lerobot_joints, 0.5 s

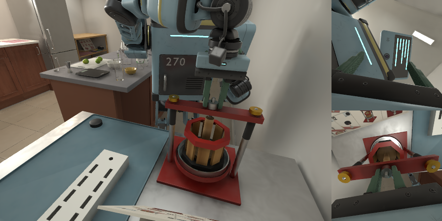R joints 125 3 -110 64 119 -85 70, 525 -3 1145, 0 0 -100, -26 -97 0, 27. L joints -2 12 -10 140 -32 62 -137, 193 113 1234, -18 -58 79, 57 59 56, 110. Torso joints 501. Base. Camera 897 -156 1337, -86 7 -50, 6 100 3
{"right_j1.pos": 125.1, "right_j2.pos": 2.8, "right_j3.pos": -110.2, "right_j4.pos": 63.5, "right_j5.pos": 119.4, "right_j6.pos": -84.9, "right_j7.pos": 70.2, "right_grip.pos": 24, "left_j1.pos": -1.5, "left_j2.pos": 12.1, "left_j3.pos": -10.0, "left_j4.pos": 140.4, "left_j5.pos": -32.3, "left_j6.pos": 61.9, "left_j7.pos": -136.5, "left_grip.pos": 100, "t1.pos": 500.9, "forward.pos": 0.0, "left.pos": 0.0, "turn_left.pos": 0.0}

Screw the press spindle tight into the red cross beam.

{"right_j1.pos": 127.0, "right_j2.pos": 1.6, "right_j3.pos": -114.8, "right_j4.pos": 63.1, "right_j5.pos": 123.9, "right_j6.pos": -82.4, "right_j7.pos": 113.6, "right_grip.pos": 13, "left_j1.pos": -1.7, "left_j2.pos": 12.1, "left_j3.pos": -10.0, "left_j4.pos": 140.2, "left_j5.pos": -32.2, "left_j6.pos": 62.1, "left_j7.pos": -136.6, "left_grip.pos": 100, "t1.pos": 501.8, "forward.pos": 0.1, "left.pos": -0.1, "turn_left.pos": 0.0}
